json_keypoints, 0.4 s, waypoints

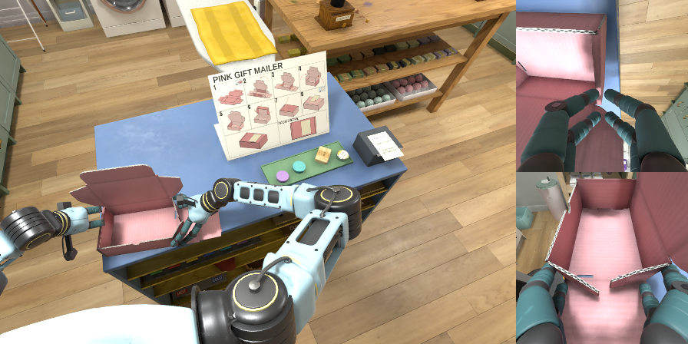R 423 -85 828, 6 76 -65, 100 -7 0, 112, tips 18 -68 130, 19 82 121, -19 64 132, -19 -60 134. L 468 131 897, 48 -16 -86, 11 99 -12, 6, tips 18 11 131, 19 -12 131, -19 -9 131, -19 12 131. Base. Camera 26 -212 1627, 53 -17 -83, -27 -96 2
{"right": {"points": [416.6, -176.1, 906.4, 357.7, -80.8, 827.8, 489.0, -90.1, 828.3], "thumb": [17.9, -68.1, 130.2], "index": [18.6, 81.8, 121.3], "middle": [-18.6, 63.8, 131.8], "ring": [-18.6, -60.2, 133.5]}, "left": {"points": [410.3, 150.3, 1000.2, 469.0, 144.2, 895.0, 466.2, 118.4, 898.1], "thumb": [18.3, 10.7, 131.2], "index": [18.6, -11.6, 131.0], "middle": [-18.6, -8.8, 131.4], "ring": [-18.6, 11.9, 131.1]}, "base": [0.0, 0.0, 0.000]}

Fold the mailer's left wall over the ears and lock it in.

{"right": {"points": [415.9, -176.6, 901.3, 356.9, -81.5, 822.5, 488.3, -91.0, 822.9], "thumb": [18.1, -63.7, 131.8], "index": [18.6, 78.6, 123.2], "middle": [-18.6, 64.5, 131.6], "ring": [-18.6, -65.2, 131.9]}, "left": {"points": [440.5, 136.6, 1014.9, 459.5, 140.3, 896.0, 457.3, 120.2, 896.8], "thumb": [18.2, 4.7, 131.3], "index": [18.6, -5.2, 131.0], "middle": [-18.6, -2.0, 130.5], "ring": [-18.6, 5.5, 131.1]}}
